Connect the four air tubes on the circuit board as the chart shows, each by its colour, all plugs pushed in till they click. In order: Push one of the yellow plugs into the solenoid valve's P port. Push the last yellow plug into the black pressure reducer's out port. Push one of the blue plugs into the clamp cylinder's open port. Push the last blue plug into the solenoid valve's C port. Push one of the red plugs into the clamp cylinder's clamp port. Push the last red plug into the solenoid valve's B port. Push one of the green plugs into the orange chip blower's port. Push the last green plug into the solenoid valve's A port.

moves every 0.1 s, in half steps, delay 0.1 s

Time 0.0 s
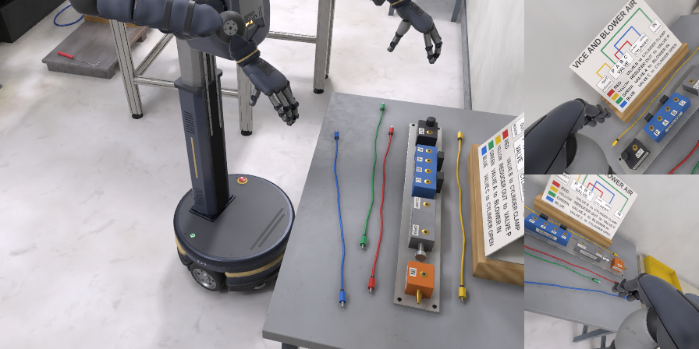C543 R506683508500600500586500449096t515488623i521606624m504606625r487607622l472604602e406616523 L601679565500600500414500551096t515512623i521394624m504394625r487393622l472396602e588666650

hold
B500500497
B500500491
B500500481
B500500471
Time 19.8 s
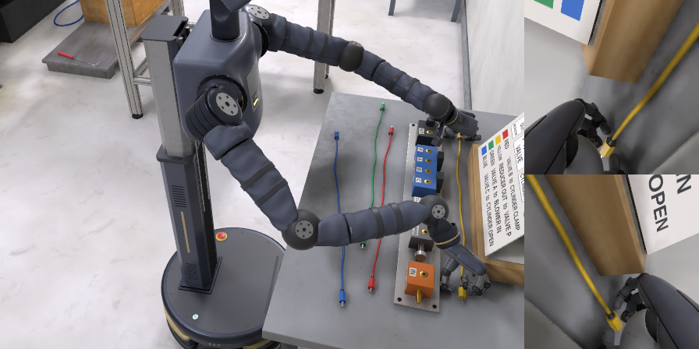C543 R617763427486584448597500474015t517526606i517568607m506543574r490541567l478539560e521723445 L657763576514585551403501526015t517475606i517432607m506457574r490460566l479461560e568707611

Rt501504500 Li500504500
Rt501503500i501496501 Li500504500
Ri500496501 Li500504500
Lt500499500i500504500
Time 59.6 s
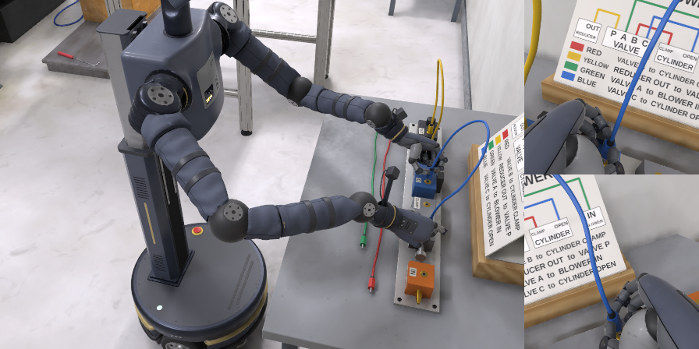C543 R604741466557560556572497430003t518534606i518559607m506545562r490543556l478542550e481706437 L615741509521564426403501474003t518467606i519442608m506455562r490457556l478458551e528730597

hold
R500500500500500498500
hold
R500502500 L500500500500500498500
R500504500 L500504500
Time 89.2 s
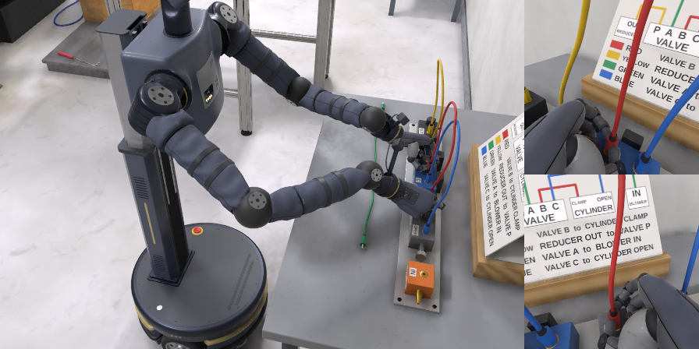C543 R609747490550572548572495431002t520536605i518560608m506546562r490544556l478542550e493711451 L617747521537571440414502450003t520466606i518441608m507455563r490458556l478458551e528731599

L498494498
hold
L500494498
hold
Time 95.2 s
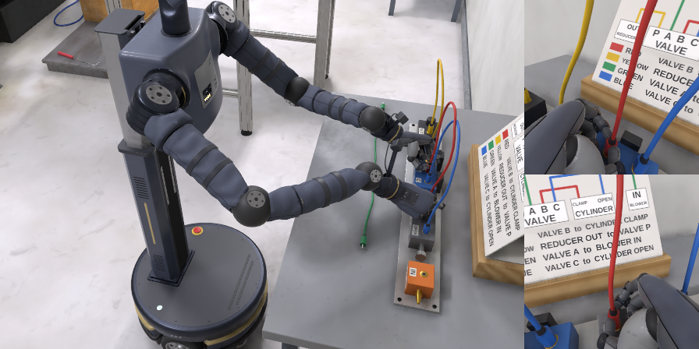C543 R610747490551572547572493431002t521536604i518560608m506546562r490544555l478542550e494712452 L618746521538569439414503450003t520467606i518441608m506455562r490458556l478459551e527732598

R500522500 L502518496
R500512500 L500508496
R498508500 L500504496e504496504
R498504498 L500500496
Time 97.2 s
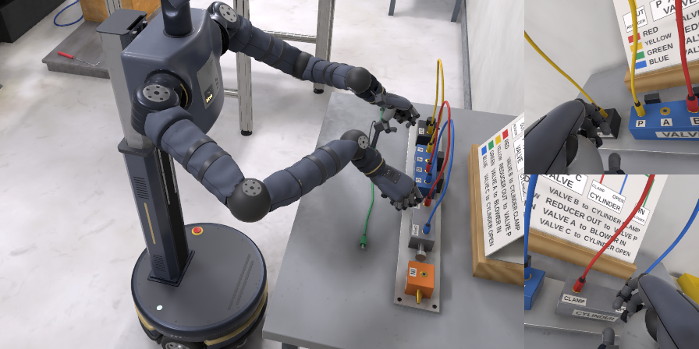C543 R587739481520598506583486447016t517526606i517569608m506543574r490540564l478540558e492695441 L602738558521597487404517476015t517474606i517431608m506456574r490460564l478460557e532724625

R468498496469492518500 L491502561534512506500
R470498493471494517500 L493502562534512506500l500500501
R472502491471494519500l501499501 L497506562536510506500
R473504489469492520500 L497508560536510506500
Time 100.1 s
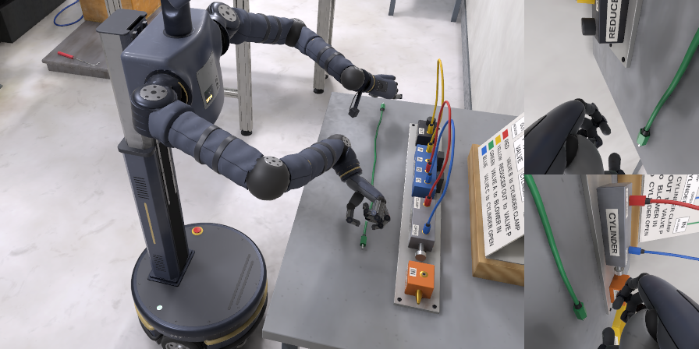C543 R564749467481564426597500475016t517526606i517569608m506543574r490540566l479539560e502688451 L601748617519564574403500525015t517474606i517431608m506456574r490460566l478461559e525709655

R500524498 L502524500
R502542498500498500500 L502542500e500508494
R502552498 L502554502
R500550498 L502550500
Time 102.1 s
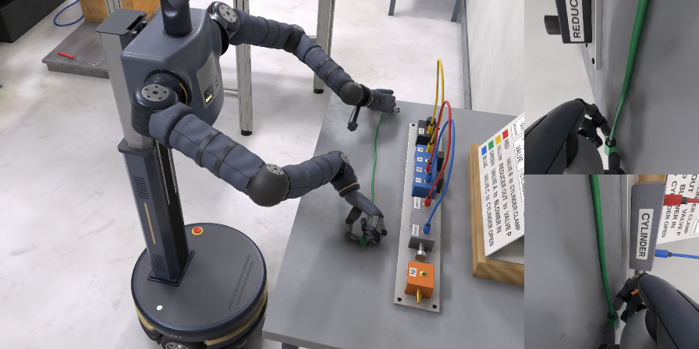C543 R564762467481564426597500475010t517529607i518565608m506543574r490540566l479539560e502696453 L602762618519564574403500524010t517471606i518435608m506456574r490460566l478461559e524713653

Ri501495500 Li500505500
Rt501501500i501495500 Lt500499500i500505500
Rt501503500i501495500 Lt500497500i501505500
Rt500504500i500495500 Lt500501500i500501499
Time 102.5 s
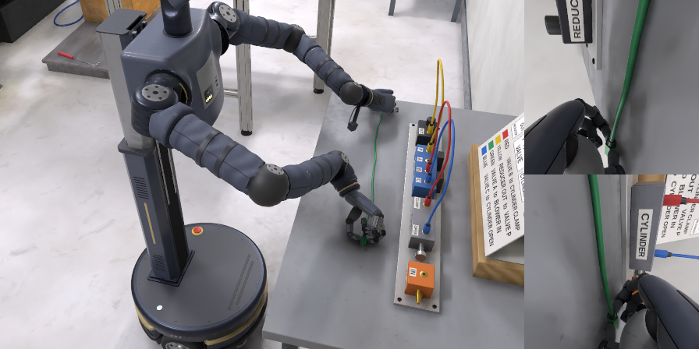C543 R564762467482564426597499475007t517531606i518561608m507543574r490540566l479539560e502696453 L602762618519564574403500525006t517469606i518439608m506456574r490460566l478461559e524713653

Rt500502499i500497498 Lt501494497i501507496m500500499r500499499l501500499
Rt501509496i502491495m500500498r500501498l500500498 Lt502487493i503513492m500500497r500500497l501500497
Rt502515492i503485491m500500497r500500497 Lt502482491i503516490
Rt503517491i504484490m500500497l501500497 Lm500500497r500500497
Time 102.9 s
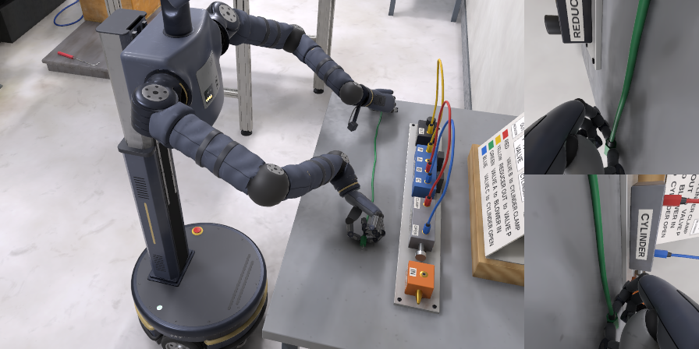C543 R564762467482564426597499475005t517532606i518560608m507543574r490540566l479539559e502696453 L602762618519564574403500524004t518468606i519441607m506456573r490460565l479461558e524713653

Rt503518491i503482490m500500497r500500497 Lt502483492i501517491m500500497r500500497l500500498
Rm500500497r500500497l501501497 Lm500500497l501500498
Rm500500497r500500497 Lm500500497r500500497l501499498
Rm500500497r500500497l500500498 Lt502483490i503517489m500500497r500499497l500499498
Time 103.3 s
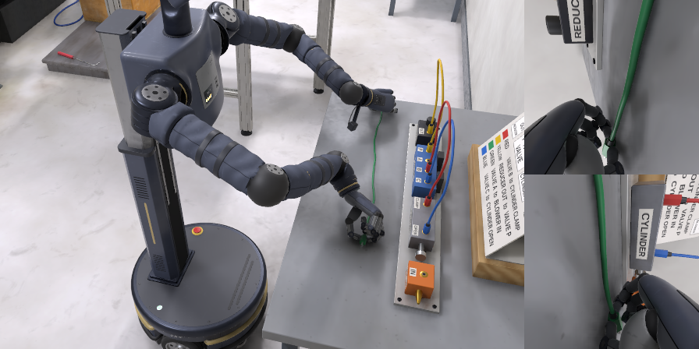C543 R564762467482564426597499475002t518534606i518558607m507543569r490540561l479540555e502696453 L602762618519565574403500525002t518466606i519442608m506456569r490460561l479460555e524713653

Rm500500497r500500497l500500498
Lm500500497r500499497l500500498
Rt502516491m500500497r500501498l500501498
Lm500499497r500499498l500499498
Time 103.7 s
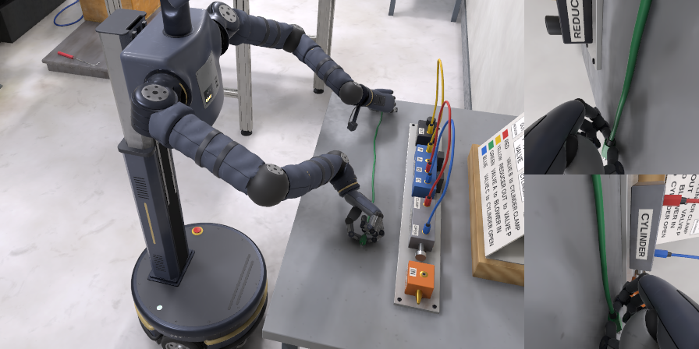C543 R564762467482564426597500475002t518534606i518558608m507543566r490540558l479540553e502696453 L602762618519565574403500525002t518466606i518442608m506456565r490459558l479460553e524713653

R500500498 L502498500
R500488498502500500500m500501499r499501499l500501499 L502486500498502500500
R500476498508500500500 L500474500492502502500t501486492i503514491r499499499
R498470494520500495500t501511494i503487493m500501499r500501499l500501499 L498470498480500505500t500491495i502510494m500499499l500499499
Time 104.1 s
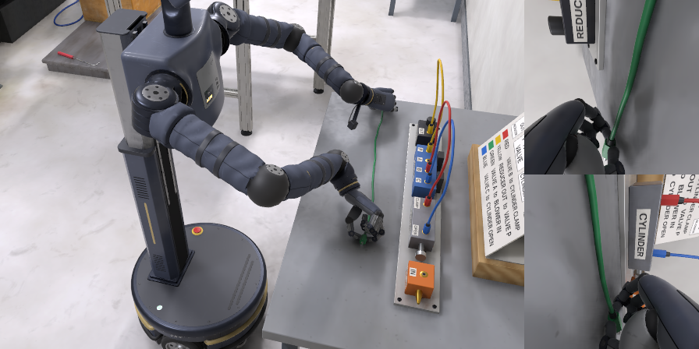C543 R564760467482566428597500476002t518534606i518558608m507544563r490541557l478541551e501694451 L602760618519567572403500526003t519466606i518442608m506455563r490458556l478459551e524712654

R496474490530500491500t500507497i501492496m500501498r500501499l500501499e468476452 L498474492470500505500t500494497i502508496r500499499
R495478484536500490500t500508496i502491495m500501499 L495478488464500508500r500499499
R495484480538498490500t501507497r500501499 L495484484462502508500r500499500
R495488476538498490500t501508496 L495486480462502508500t500492496i501509495
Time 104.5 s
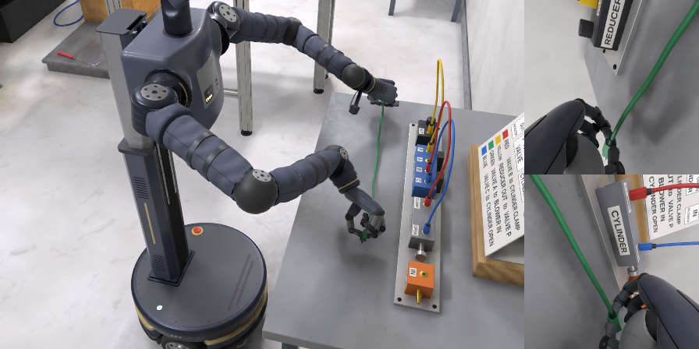C543 R563756465488583446597499476003t518534606i519558608m507545562r490542556l478542551e492690440 L601756614515583553403501526003t519467606i519442608m506454562r490457555l478458550e522708659

R493488474538498490500t500507496i501492495 L493486476462502508500t500493496i501508495
R493486472538500490500t500509495i501490494 L493486470462502506500m500501501
R493486470535500488500t500511494i502488493 L490486466462500504500
R493486470533502484500t501509495i502489494 L490486462462498500500i501508496
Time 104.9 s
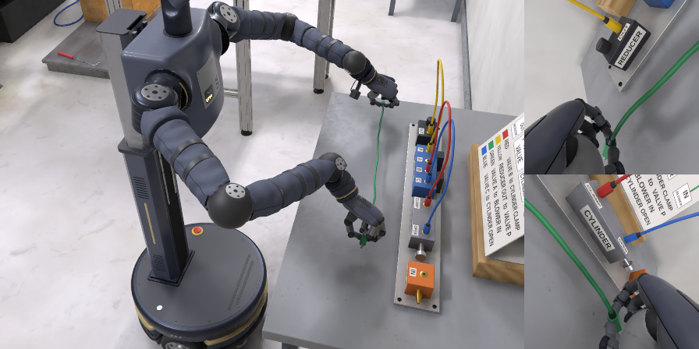C543 R562753461494594468597498477003t518534606i518558608m507545562r490543556l478542550e482690432 L600753608512594531404503527003t519466606i519442608m506455562r490457556l478458550e520707662

R493484472533504480500t501510495e436494463 L490484460462496496500e487496515
R493484474529506479500t501507497i502492496r499501500 L488484461464492492500e487498513
R491486476527508477500t500507497 L488486461465488488500
R493486478525510477500 L488486459467486486500
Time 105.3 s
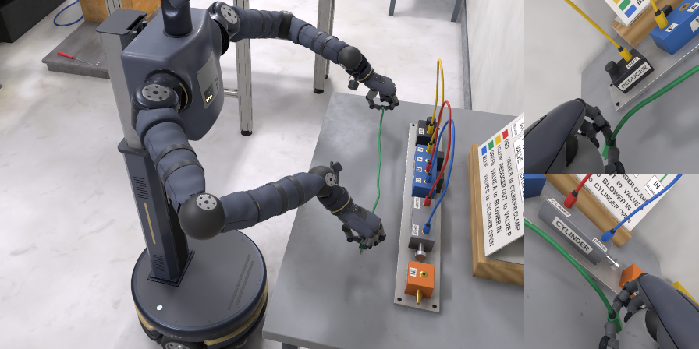C543 R561750455510599492595488471003t518534606i519558608m507545562r490543556l478542550e466689423 L597750598516599502403515518003t519466606i519442608m506455563r490457556l478458550e516707665

R495486478523512477500 L488486459467486486500
R495488480521514477500 L490486458467484486500
R493488480523514477500 L490488456469482485500
R493486480523514479500 L488488455469480487500
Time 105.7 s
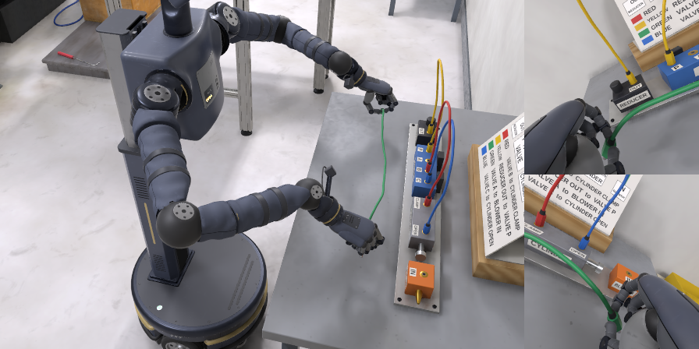C543 R561747451527596507588478459003t517534606i519558608m507545562r489543556l478542550e456691420 L595747587528594481404528501003t519466606i519442608m506455563r490457556l478458550e513713664

R495486482523516479500 L488488455469480489500
R495488484523516479500 L488488455471480489500
R495490484523518481500 L488488455471478489500
R497490484523518483500 L488488451470476491500e500548458
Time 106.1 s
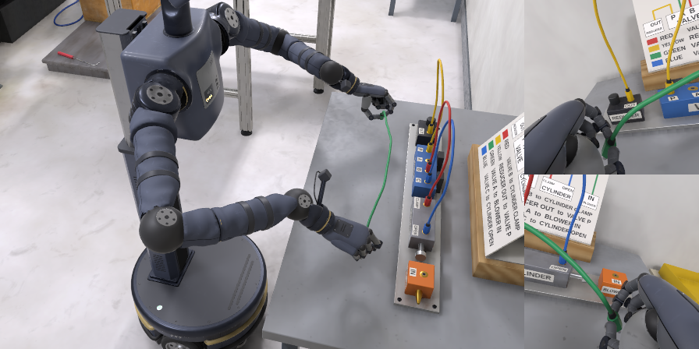C543 R560744448543588518579473444003t517534606i519558608m507545562r489543556l478542550e448693419 L593744577539586466408533479003t519466606i519442608m506455563r490457556l478458550e512723658

R501490484523518483500 L492490450470476493500
R505490486523518483500 L497490448472476493500
R509490486523520485500 L501492448472476495500
R515492485523520487500e504506502 L505492446472476497500
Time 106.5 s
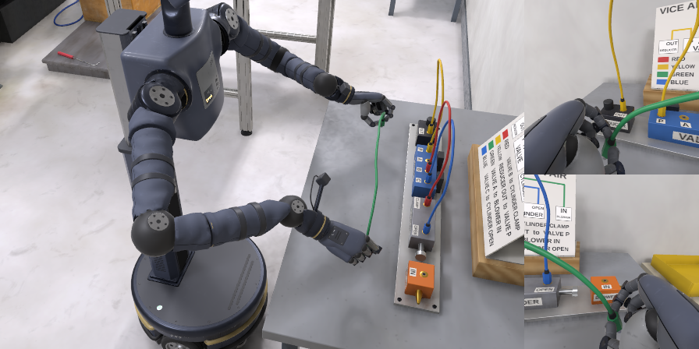C543 R562741445557578526566475429003t517534606i519558608m507545562r489543556l478542550e445695419 L592741565549575456415530456003t519466606i519442608m506455563r490457556l478458550e512734646

R519494487523520487500 L507494446474474497500
R521494487525520487500 L511494445474474499500
R523496489525520489500 L513496445472474501500
R527496489524522491500 L517496445474472501500e510520409
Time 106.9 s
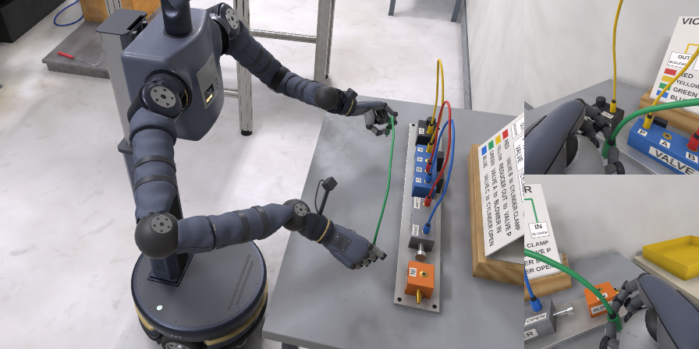C543 R567740442568567530553484417003t517534606i519558608m507545562r489543556l478542550e447698420 L595740553558565452426518435003t519466606i519442608m506455563r490457556l478458550e513742627

R529498489522524493500 L521498447476470501500e514510407
R533500484518524495500 L526500449482468503500
R535500478512526497500 L530500452488464503500
R537500474506530500500 L532500458496462502500
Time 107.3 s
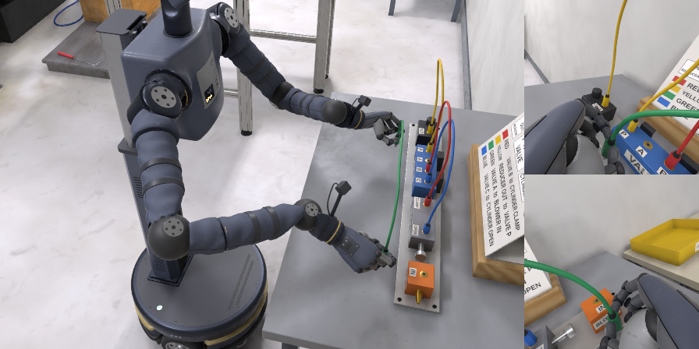C543 R573739439575561527539493408003t517534606i519558608m507545562r489543556l478542550e452701422 L600739544567560457441508419003t518466606i519442608m506455563r490457556l478458550e515743611

R537500474500530502500 L534500464500462504500
R537498478498528502500t502508496i501490494 L535500470502464504500t500492496i501509495e530458412
R533498482500526502500t502507497i501491495 L533498474502468502500e533452430
R525500489500520502500 L525498485500476502500t500493496i501508496e528458453
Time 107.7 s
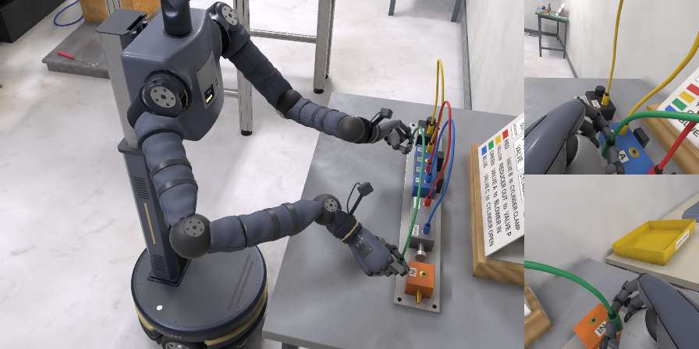C543 R581739433578561511518495402003t518534606i519558608m507545562r489543556l478542550e462705426 L608739537575562477465507406003t518466606i518442608m506455563r490457556l478458550e520737590

R516498495500512502500i502492495 L516498493500486502500t500492495i502509495e519470473
R508496500 L506498498t500493496i502508496
hold
R498500502 L500500500500500500500i501508496
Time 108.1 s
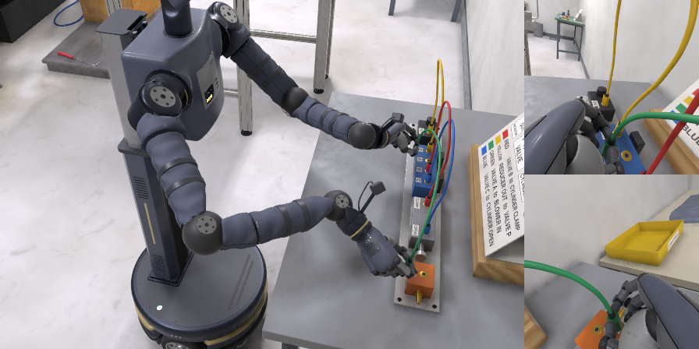C543 R584739432578562505511495401003t518534606i519558608m507545562r489543556l478542550e468707429 L611739535576562484474507404003t518466606i519442608m506455563r490457556l478458550e524731583

hold
hold
hold
R510498502 L508498500500502500500
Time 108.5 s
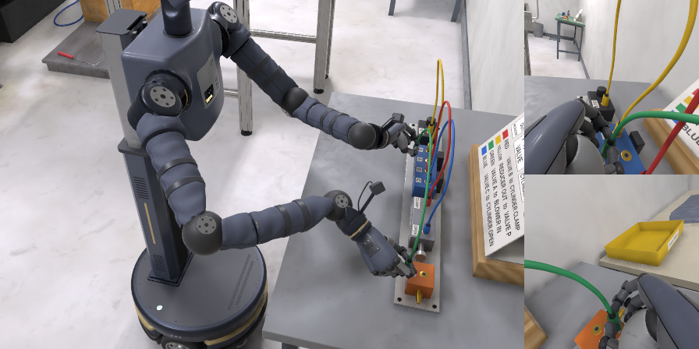C543 R584739432578562505511495401003t518534606i519558608m507545562r489543556l478542550e468707429 L611739535577562484474507404003t518466606i518442608m506455563r490457556l478458550e524731583

R524496501 L522496497500504500500e518482503
R542496502e537496518 L542494492500506500500e532464506
R554498503498500500500e547496526 L554496491500506500500i502509495e538454504
R544506502i501491495 L542506494498504500500e526464501
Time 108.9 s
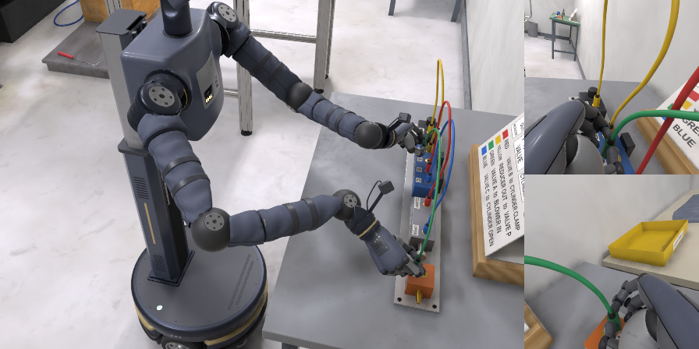C543 R592739432578562505511495401003t518534606i519558608m507545562r489543556l478542550e475706433 L619738533576562481471507405003t518466606i518442608m506455563r490457556l478458550e530724583

R522514501 L522514497t500491495i502511494e512480499
R506514500t500507497i500492496 L506512498500502500500i501510495e506492502
R500508500 L500506498t500492496e506494504
hold
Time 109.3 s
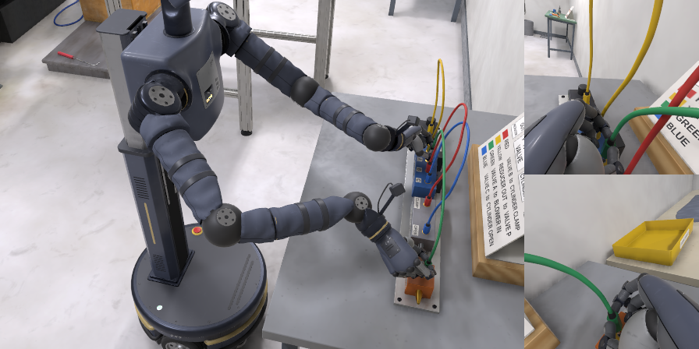C543 R595741432578562505511495401003t518534606i518558608m507545562r489543556l478542550e478707435 L621741533576562480470507405003t518466606i518442608m506455563r490457556l478458550e532721583

L502502502
hold
hold
hold
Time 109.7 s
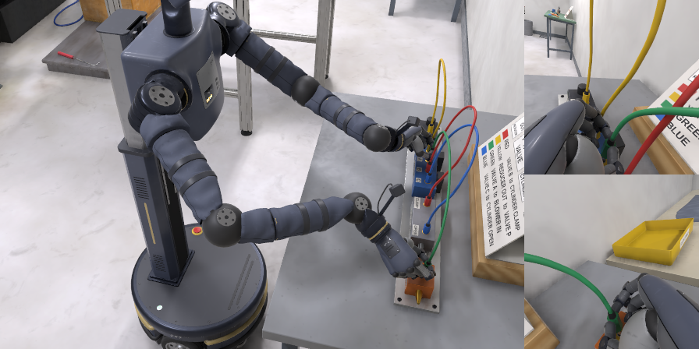C543 R596741432578562505511495401003t518534606i518558608m507545562r489543556l478542550e478707435 L622741533576562480470507405003t518466606i518442608m506455563r490457556l478458550e532721583

hold
hold
hold
hold
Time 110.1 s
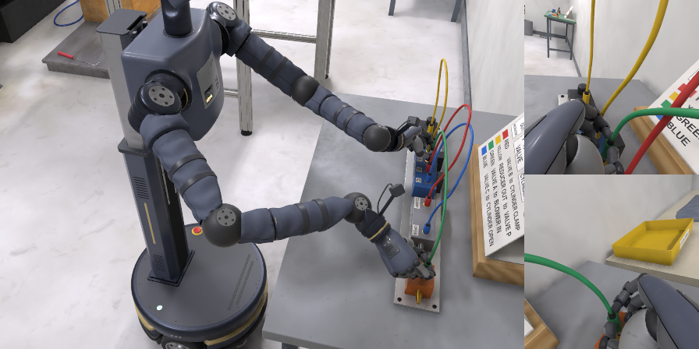C543 R596741432578562505511495401003t518534606i518558608m507545562r489543556l478542550e478707435 L622741533576562480470507405003t518466606i518442608m506455563r490457556l478458550e532721583

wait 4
R498502500 L498502500
R498504500 L498504500
R500506500 L500506500
R500508500 L500508500
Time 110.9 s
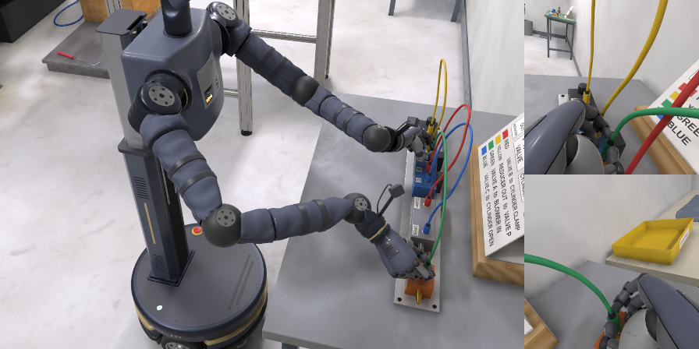C543 R595742432578562505511494401003t518534606i518558608m507545562r489543556l478542550e478708435 L622742533576562480470507405003t518466606i518442608m506455563r490457556l478458550e532721583

R500508502498500500500 L500508500498506498500
R498506502496500498500 L500506500498514498500
R498508502496500498500 L500508502498518498500
R500508502496500498500t500509495i502490494 L498508502498516496500t501490495i502511494
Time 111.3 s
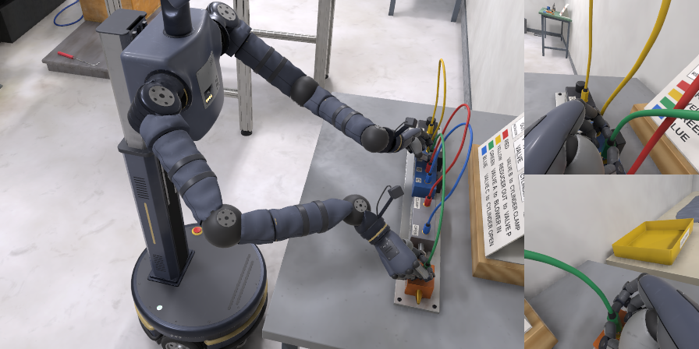C543 R595743432579561504511492401003t518534606i518558608m507545562r489543556l478542550e478709435 L622743533575561474463506407003t518466606i518442608m506455563r490457556l478458550e531724588

Rt500511494i502489493 L498506502500510498500t501488494i503513493
R500506500t501513493i503487492 L500506500t501486493i503515492
Rt501514493i503485491 Lt501484492i503516491
Rt501516492i503484490 Lt501482490i501517489
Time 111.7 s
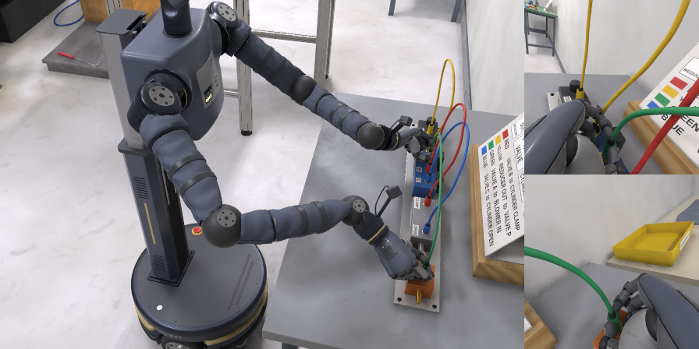C543 R595743432579561503511491401003t518534606i518558608m507545562r489543556l478542550e478709436 L621743533574560470458506410003t519466606i521442608m506455563r490457556l478458550e531725591

Rt501517491i504483489 Li503518488
hold
Lt502481490
hold
